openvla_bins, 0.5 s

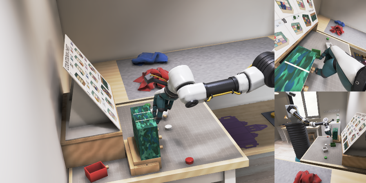R 68 93 1437, -23 91 34, -15 -38 91, 21, tips 14 22 125, 15 72 126, 6 43 74, -10 40 66, -21 39 59. Base. Camera 772, -11 -91 -40

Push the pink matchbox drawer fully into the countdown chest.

138 123 128 128 127 126 59 129 128 128 128 128 128 128 128 128 128 128 128 128 128 128 128 128 128
